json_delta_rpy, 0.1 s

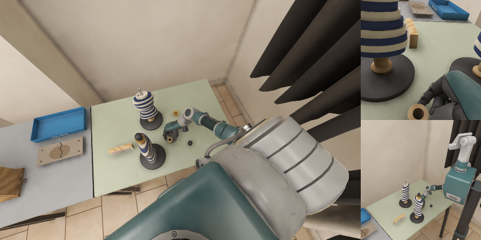R 377 -150 24, -32 35 -88, 73 69 1, 15, tips 16 25 124, 15 66 125, 6 43 74, -10 40 65, -22 39 59. Base. Head -34 63. Camera 104 -40 852, 37 -25 -89, -57 -82 0

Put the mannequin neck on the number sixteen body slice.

{"arm": {"position": {"x": 0.3, "y": -0.2, "z": 1.6}, "grip": 0.00, "thumb": {"thumb_x": -0.1, "thumb_y": 3.1, "thumb_z": -1.4}, "index": {"index_x": 0.1, "index_y": -1.7, "index_z": -0.6}}}
